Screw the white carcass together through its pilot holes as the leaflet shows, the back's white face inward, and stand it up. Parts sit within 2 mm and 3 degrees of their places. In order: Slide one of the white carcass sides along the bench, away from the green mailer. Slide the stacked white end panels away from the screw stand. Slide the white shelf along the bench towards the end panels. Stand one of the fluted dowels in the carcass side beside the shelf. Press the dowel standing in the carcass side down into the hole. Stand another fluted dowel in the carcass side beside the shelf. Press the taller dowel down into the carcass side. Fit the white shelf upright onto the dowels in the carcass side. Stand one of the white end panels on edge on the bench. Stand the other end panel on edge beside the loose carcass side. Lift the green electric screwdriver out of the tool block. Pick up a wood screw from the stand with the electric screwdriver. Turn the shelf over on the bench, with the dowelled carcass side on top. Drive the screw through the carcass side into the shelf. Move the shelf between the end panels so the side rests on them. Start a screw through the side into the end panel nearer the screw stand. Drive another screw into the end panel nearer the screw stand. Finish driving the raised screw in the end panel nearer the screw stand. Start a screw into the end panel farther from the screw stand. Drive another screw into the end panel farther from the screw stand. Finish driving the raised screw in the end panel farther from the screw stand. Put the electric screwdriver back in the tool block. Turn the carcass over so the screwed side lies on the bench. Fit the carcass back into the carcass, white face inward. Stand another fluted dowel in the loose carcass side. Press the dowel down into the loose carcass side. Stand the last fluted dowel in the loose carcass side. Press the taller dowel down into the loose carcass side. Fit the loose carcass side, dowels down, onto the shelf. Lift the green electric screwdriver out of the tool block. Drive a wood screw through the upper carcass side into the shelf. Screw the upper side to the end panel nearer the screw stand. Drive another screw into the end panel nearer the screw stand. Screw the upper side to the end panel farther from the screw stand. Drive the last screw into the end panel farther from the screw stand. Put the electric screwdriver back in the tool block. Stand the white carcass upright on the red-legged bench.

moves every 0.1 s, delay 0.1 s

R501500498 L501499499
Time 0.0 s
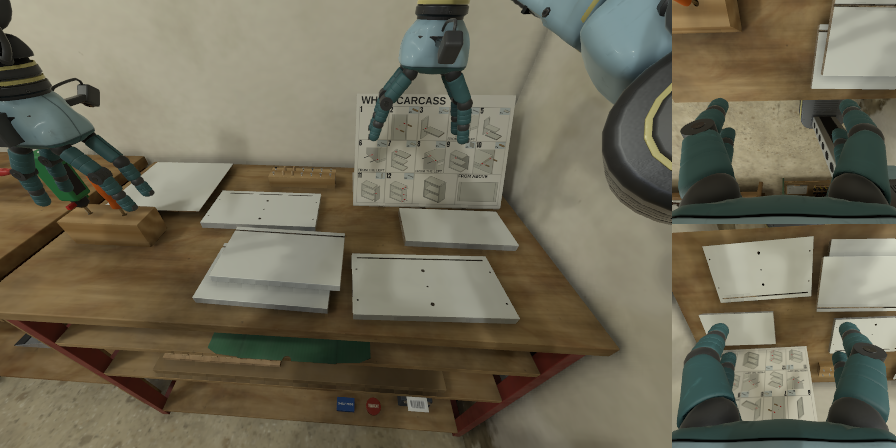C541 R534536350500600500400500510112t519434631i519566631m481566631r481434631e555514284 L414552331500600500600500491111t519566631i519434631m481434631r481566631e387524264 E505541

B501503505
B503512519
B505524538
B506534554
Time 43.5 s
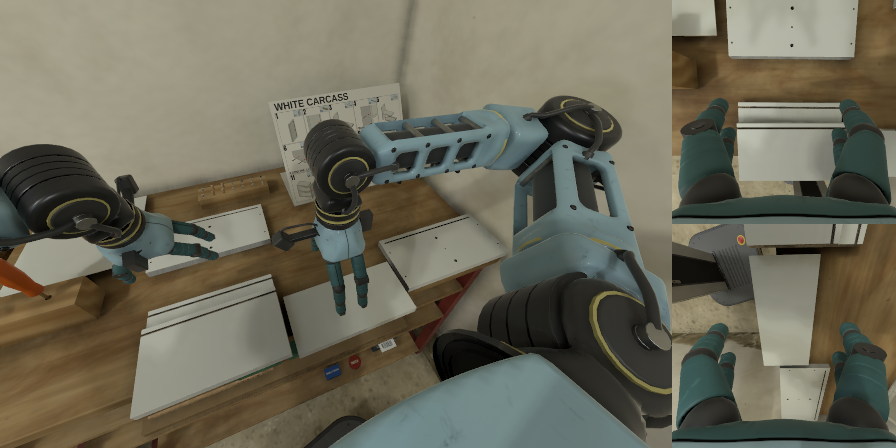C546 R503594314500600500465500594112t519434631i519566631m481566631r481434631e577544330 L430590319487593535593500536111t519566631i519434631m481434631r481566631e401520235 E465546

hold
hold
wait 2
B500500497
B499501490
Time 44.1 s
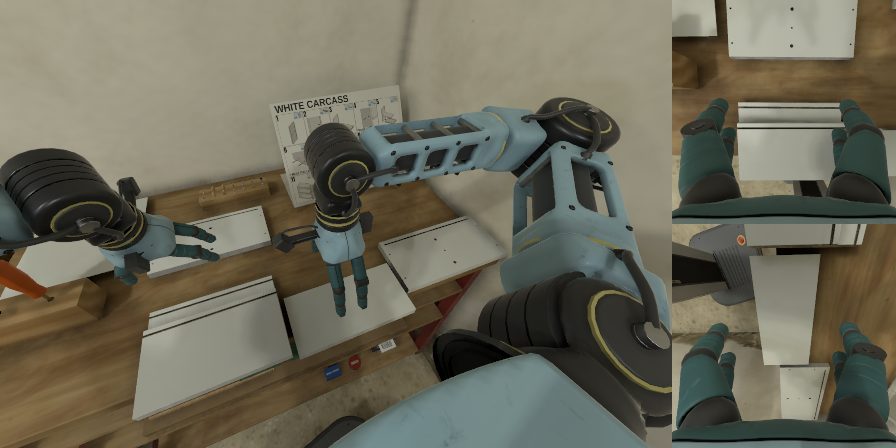C546 R503595314500600500465500594112t519434631i519566631m481566631r481434631e577544330 L430591319487593535593499536111t519566631i519434631m481434631r481566631e401520235 E465546

B498502480
B498503470
B497504461
B497506453
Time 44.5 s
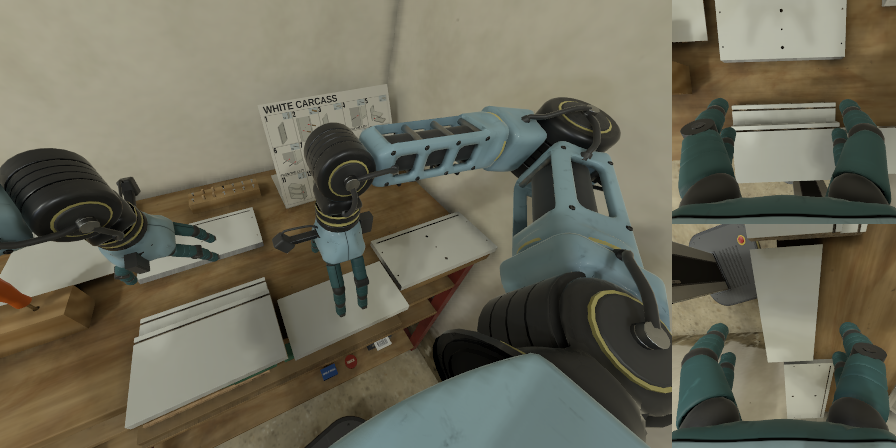C546 R503595314500600500465500594112t519434631i519566631m481566631r481434631e578544330 L431591319487593535593499536111t519566631i519434631m481434631r481566631e401520235 E465546

B496506445
R500499499 B496507437
B495507430
B495509425
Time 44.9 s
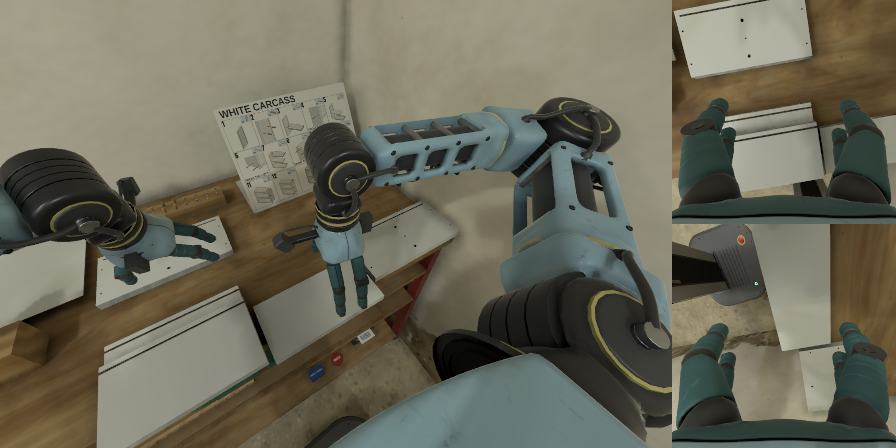C546 R503595314500600500465500594112t519434631i519566631m481566631r481434631e578544330 L431591319487593535593499536111t519566631i519434631m481434631r481566631e401520235 E465546

B494509421
B494509417
B494509415
B494510414
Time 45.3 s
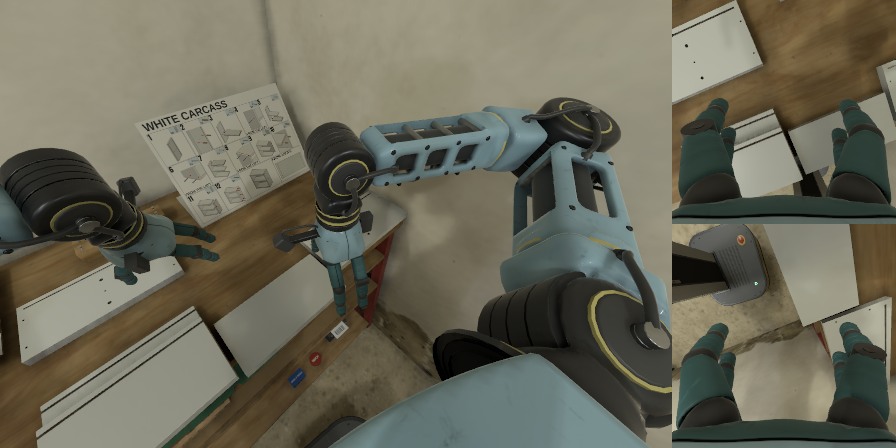C546 R503595314500600500465500594112t519434631i519566631m481566631r481434631e578544330 L431591319487593535593499536111t519566631i519434631m481434631r481566631e401520235 E465546

B494510414
B495509415
B495509417
B495509420
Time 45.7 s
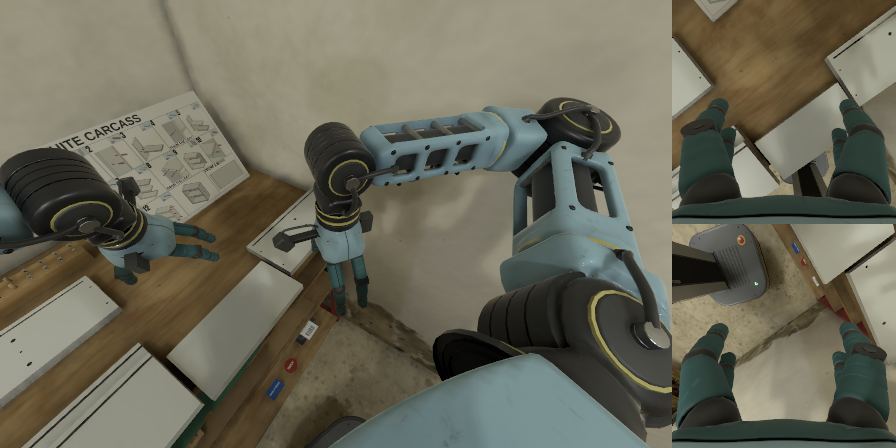C546 R503595314500600500465500594112t519434631i519566631m481566631r481434631e578544330 L430591319487593535593500536111t519566631i519434631m481434631r481566631e401520235 E465546

B494508425
B495507431
B495507437
B496506444
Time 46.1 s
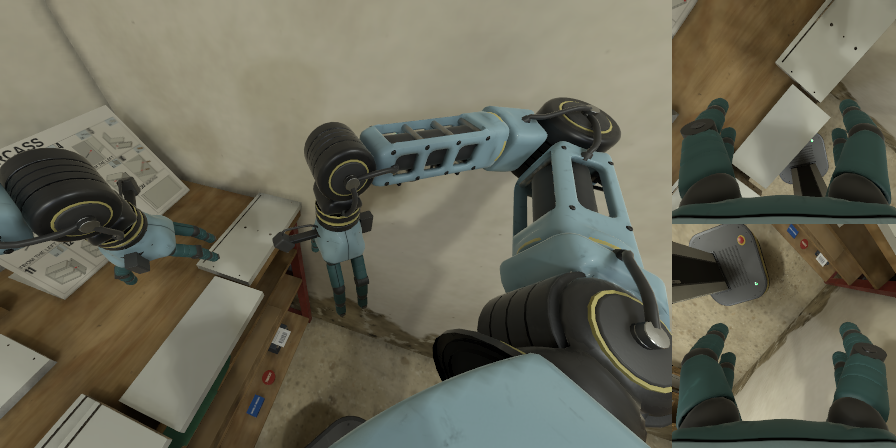C546 R503595314500600500465500594112t519434631i519566631m481566631r481434631e578544330 L430591319487593535593500536111t519566631i519434631m481434631r481566631e401520235 E465546

B497505452
B498504461
B498504470
B498502479
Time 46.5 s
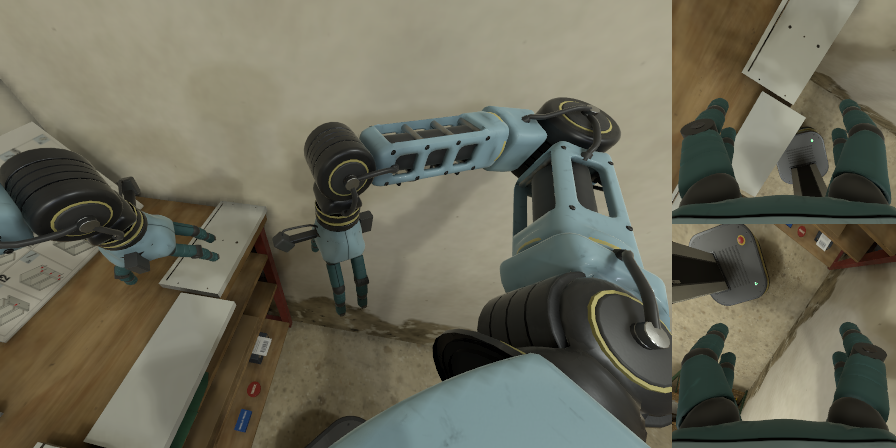C546 R503595314500600500465500594112t519434631i519566631m481566631r481434631e577544330 L430591319487593535593500536111t519566631i519434631m481434631r481566631e401520235 E465546

B499501489
hold
hold
hold
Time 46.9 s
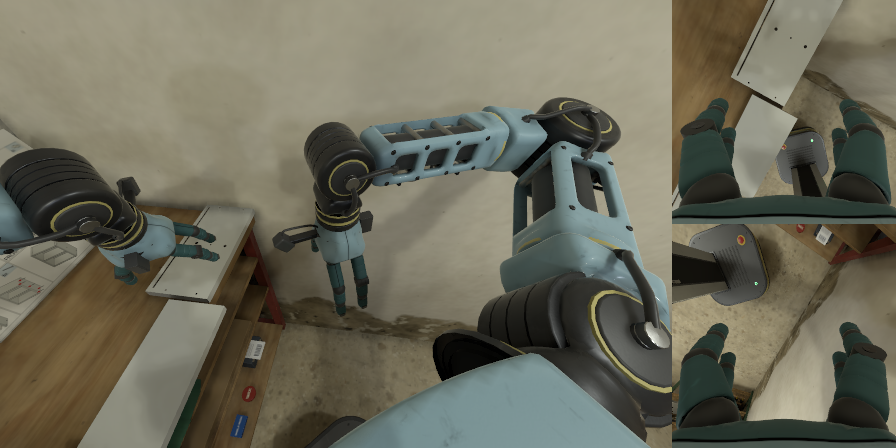C546 R503595314500600500465500594112t519434631i519566631m481566631r481434631e577544330 L430591319487593535593500536111t519566631i519434631m481434631r481566631e401520235 E465546

E508499
E530496
E561493
E596489
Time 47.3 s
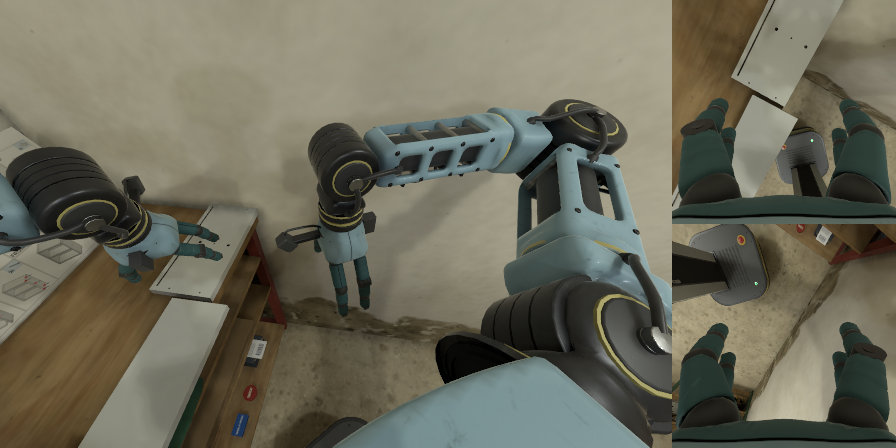C546 R506595314500600500468500595112t519434631i519566631m481566631r481434631e581544328 L433591321488593535594499533111t519566631i519434631m481434631r481566631e401520238 E467546

E625485
E646483
E656482
E655482
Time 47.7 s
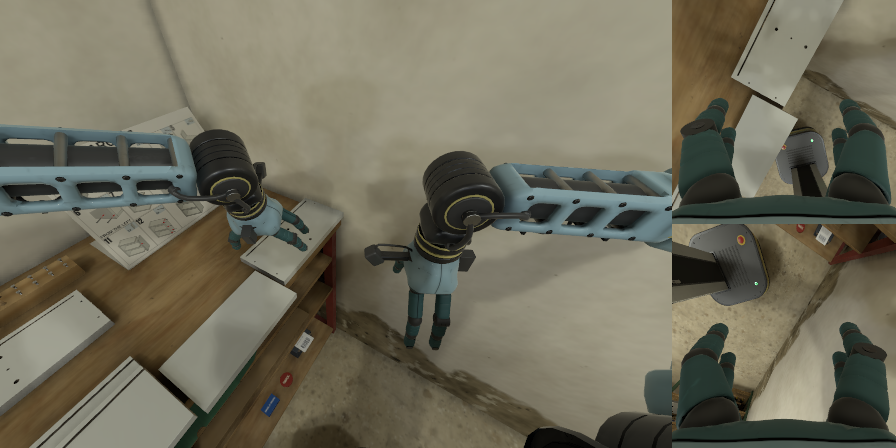C543 R541596304500600500512500599112t519434631i519566631m481566631r481434631e614545284 L479592342505593537599499488111t519566631i519434631m481434631r481566631e414521281 E493543

E641484
E616486
E582490
hold
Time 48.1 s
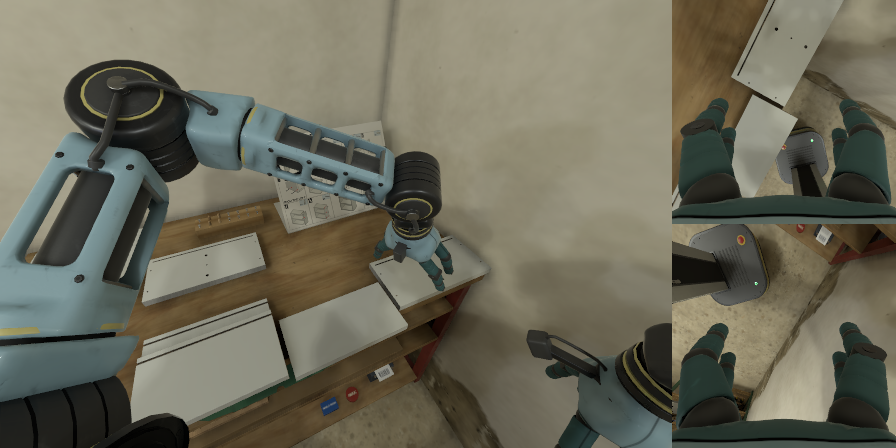C539 R575597268500600500567500575112t519434631i519566631m481566631r481434631e624546210 L545593335525593528575499434111t519566631i519434631m481434631r481566631e458522322 E527539

hold
hold
hold
hold
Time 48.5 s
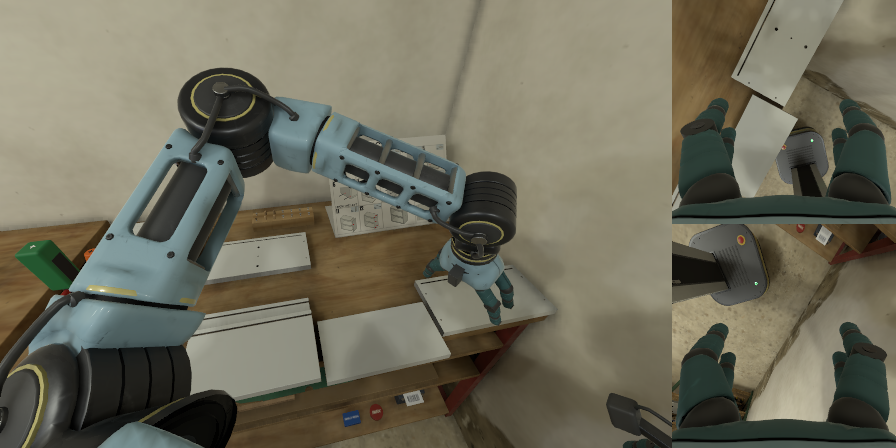C538 R580598256500600500578500563112t519434631i519566631m481566631r481434631e619547190 L561593326529593523563499423111t519566631i519434631m481434631r481566631e473523327 E536538

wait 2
R504497499 L497500506500499500500t500490500i500510500m500509500r500491500
R509494499500500499500 L494501514500498500500t500488500i500512500m500512500r500488500
R516490499 L491503526499496499500t500489500i500512500m500511500
R520488500 L487505536499495499500t500489499i500511499m500510499r500491499
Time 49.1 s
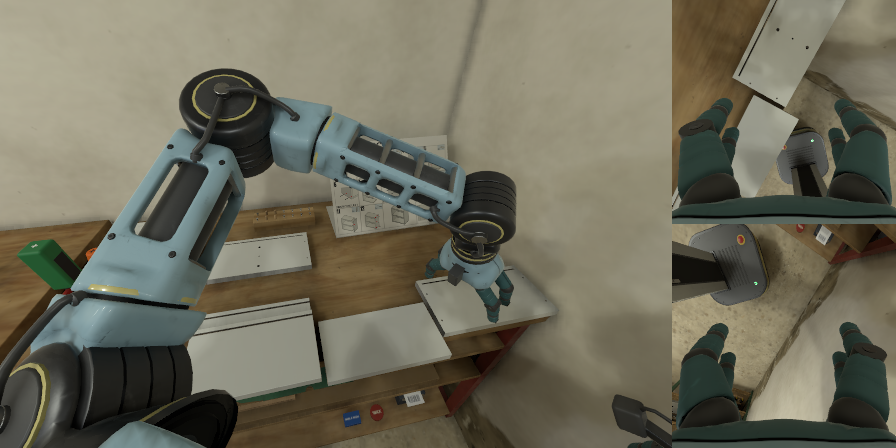C538 R581597255500600500578500563112t519434631i519566631m481566631r481434631e619547189 L561594327529593523564499423101t519558632i519441632m481441632r481559632e472523328 E537538

R521488500 L482507545498494499500t500489500i500511500m500510500r500490500
R520489500 L478508552498493499500t500488500i500511500m500511500r500490500
R516491500500500500500 L474508557499492499500t500488500i500512500m500511500r500489500
R512493499 L471509559499491499500t500488500i500512500m500511500r500490500
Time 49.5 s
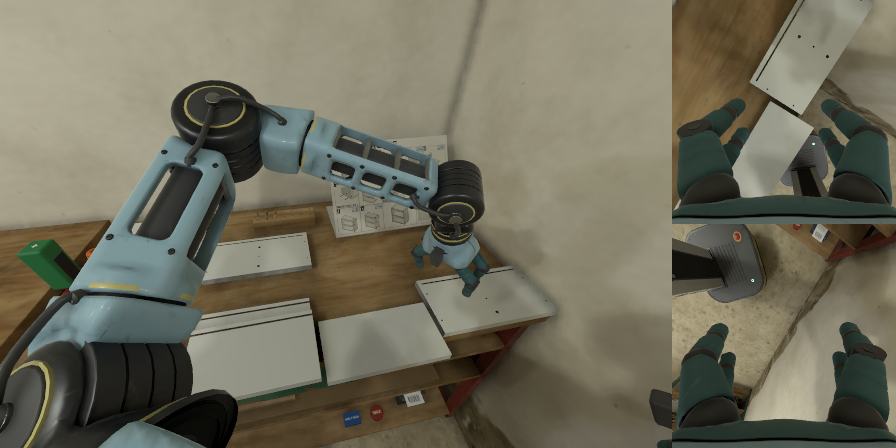C538 R588594255500600500578499563112t519434631i519566631m481566631r481434631e618547186 L557595340528593523568497427075t519545631i519454631m481453631r481548632e467527331 E537538

R507495499 L467509558500491499500t500488500i500512500m500511500r500490500e476512507
L464509557500491499500t500488500i500512500m500511500r500489500e476511505
R500498499500500500500 L462509555500491499500t500488500i500512500m500512500r500489500
L459509554500491499500t500488500i500512500m500512500r500488500
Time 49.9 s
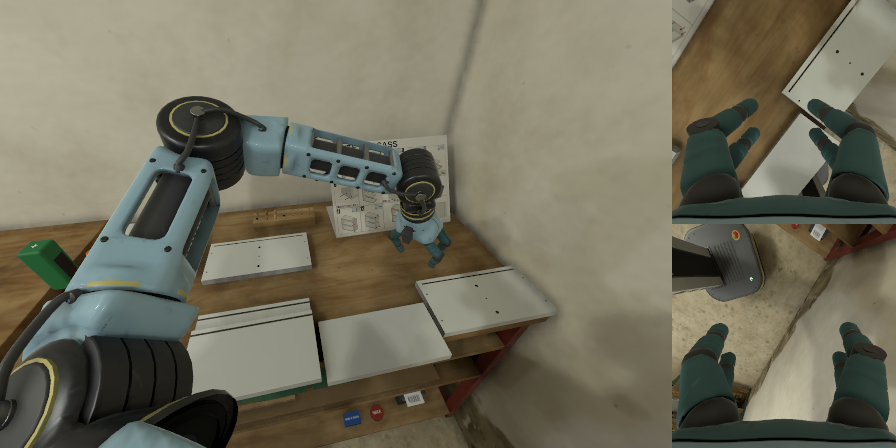C538 R591592255500600500578500563112t519434631i519566631m481566631r481434631e618547184 L548598358527593525575496434047t519530631i519467631m481465631r481537632e459531333 E537538

L457510552501491499500t500495500i500512500m500513500r500487500
L455510551501491499500t500495500i500506500m500506500r500487500
L454510548501492499500t500497500i500505500m500506500r500493500
L452510547501492499500t500497499i500505498m500505498r500495498e475519502
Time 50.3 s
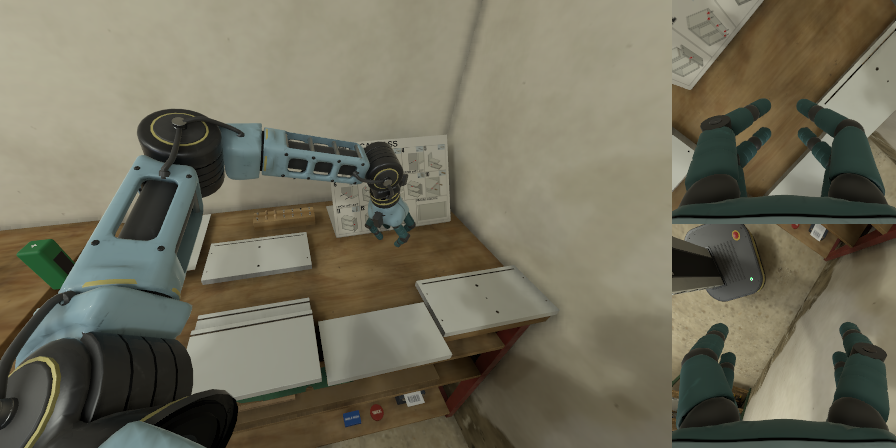C538 R591591255500600500578500563112t519434631i519566631m481566631r481434631e618547184 L535601375526593527581495441024t519520631i519480631m481478632r481523632e450535334 E537538

L451510545502492500500t500490496i500516494m500517494r500486494
L449510544502492500500t500499500i500501500m500502500r500498500
L448510542503492500500r500501501
R500500499 L447509540503493499500
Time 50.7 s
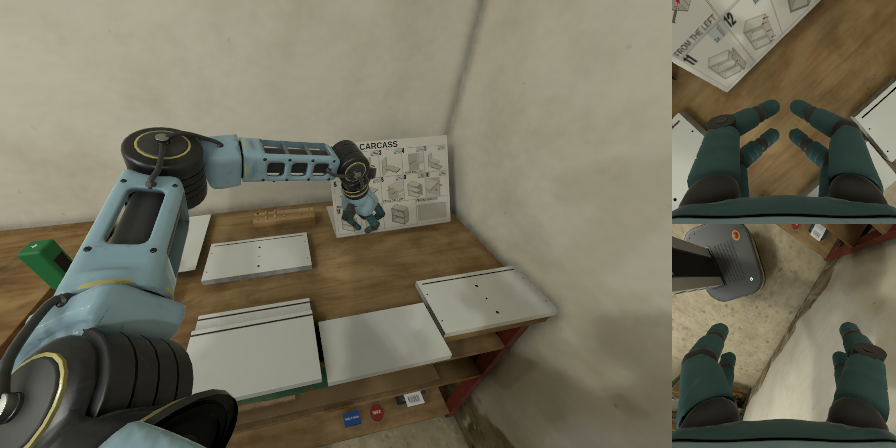C538 R591592255500600500578500563112t519434631i519566631m481566631r481434631e618547184 L521605390524592530585494448007t519513629i519489628m481488629r481512629e442541335 E537538

L445510539503493499500t500502501
L444510538503493499500
L443510536503493500500t500501500
L443509535503493500500
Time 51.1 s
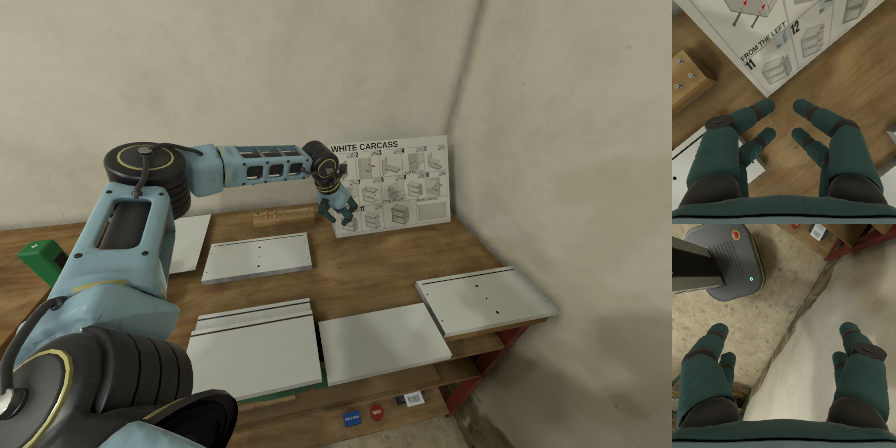C538 R591592255500600500578500563112t519434631i519566631m481566631r481434631e618547184 L504608403523591534589495454018t519517631i519483631m481483631r481517631e435545333 E537538

L442509533503494500500e487509496
L442509532503494500500e489508496
L442509531504495500500e491507497
L442509530504496500500
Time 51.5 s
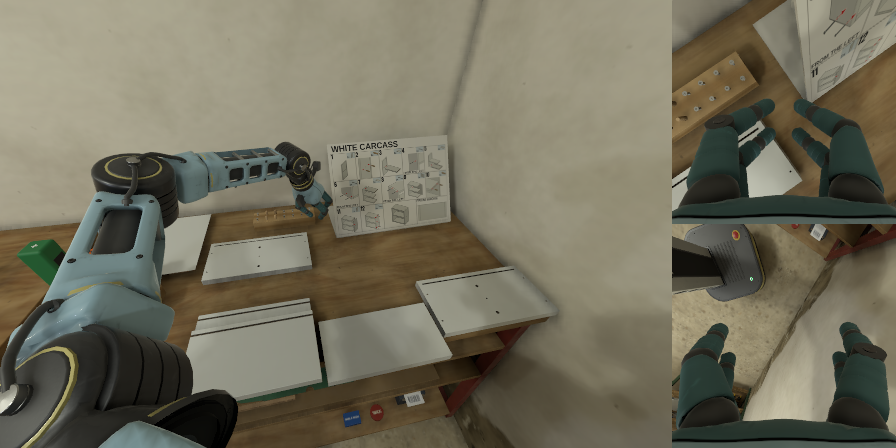C538 R591592255500600500578500563112t519434631i519566631m481566631r481434631e618547184 L486611414521590538592495460018t519518631i519483631m481483631r481517631e430548332 E537538

L443508528505497501500
L446508525505498501500
L451507522
L456506519504499501500
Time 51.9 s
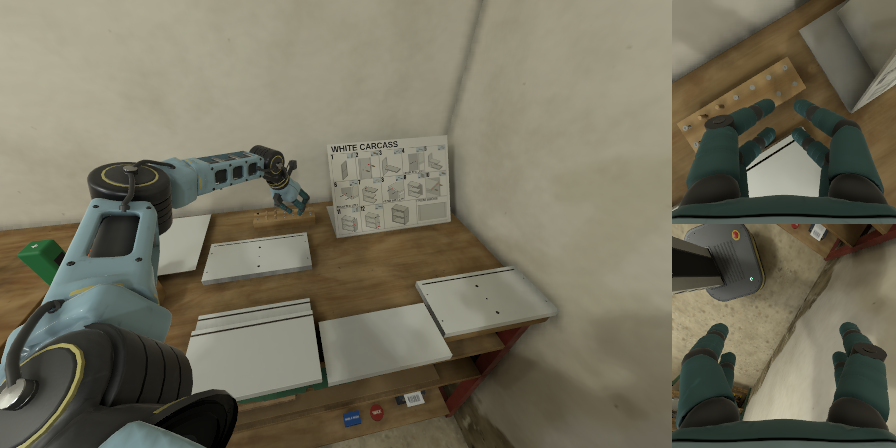C538 R591592255500600500578500563112t519434631i519566631m481566631r481434631e619547184 L469614424519588542593497464018t519518631i519483631m481483631r481517631e428551331 E537538

R500500499 L464504516
L471503512503499501500
L478502508
L484502505
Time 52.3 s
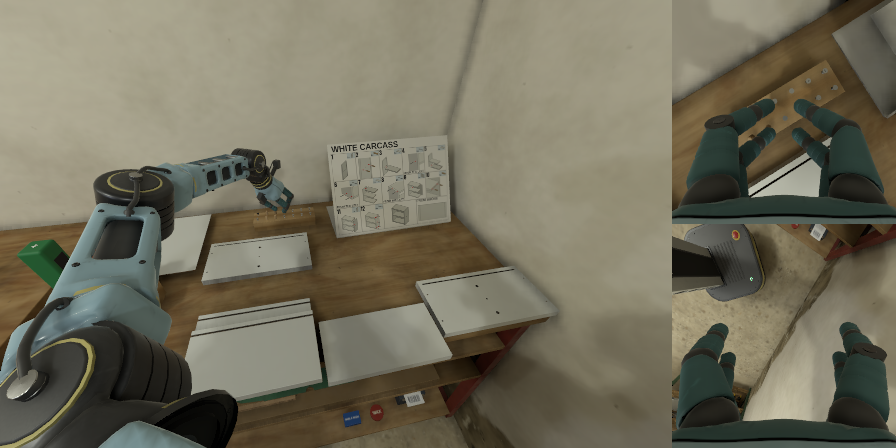C538 R591592255500600500578500563112t519434631i519566631m481566631r481434631e619547184 L456616430519587545593499464018t519518631i519483631m481483631r481517631e428554331 E537538

hold
L495500501501500501500
hold
hold
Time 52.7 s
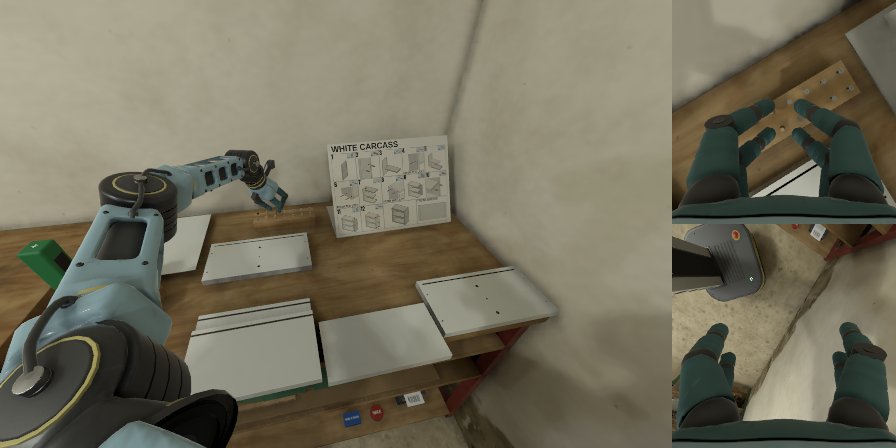C538 R591592255500600500578500563112t519434631i519566631m481566631r481434631e619547184 L452617431518587546593499465018t519518631i519483631m481483631r481517631e429555332 E537538

hold
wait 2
L502498498
R501500497 L503498497
hold
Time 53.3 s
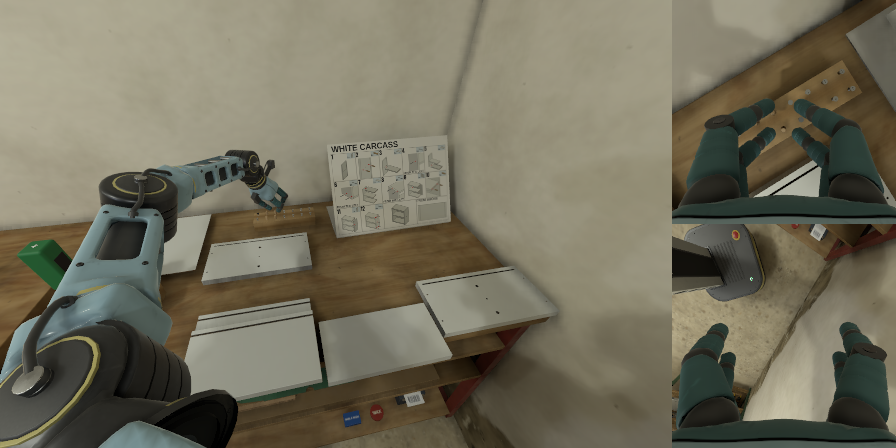C538 R591592255500600500578500563112t519434631i519566631m481566631r481434631e619547184 L452617432518587547593500464018t519518631i519483631m481483631r481517631e429555332 E537538

hold
hold
hold
L500503499
L499507499
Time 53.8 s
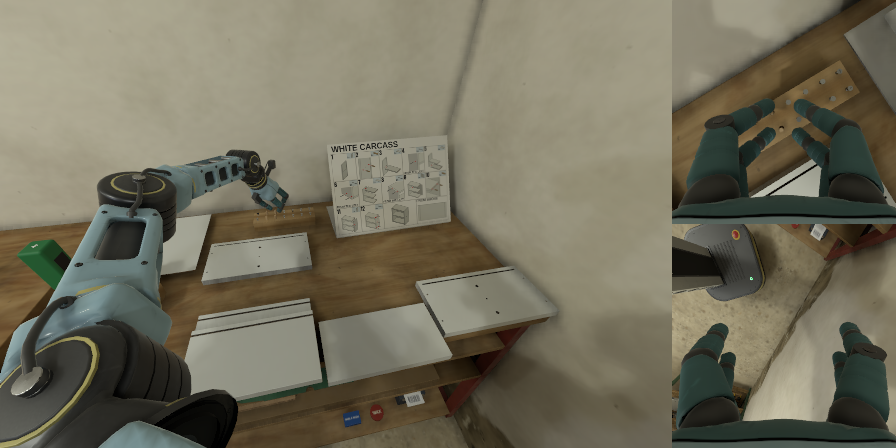C538 R591592255500600500578500563112t519434631i519566631m481566631r481434631e619547184 L453617431518587547593500464018t519518631i519483631m481483631r481517631e428554331 E537538

L499511500
L499513500500499499500
L500514499
L500513499
